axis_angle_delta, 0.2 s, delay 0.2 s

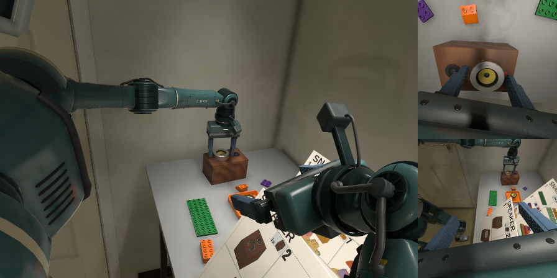R 418 -121 411, -1 85 -52, 98 12 17, 110. L 589 460 105, -1 0 -100, -99 12 1, 70. Base. Camera 198 -415 672, 32 82 -47, 94 -33 6

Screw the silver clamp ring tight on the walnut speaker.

right position: 0.0 0.0 0.0
left position: 0.0 0.1 0.1; rotation: 0.01 0.00 1.00 52.2
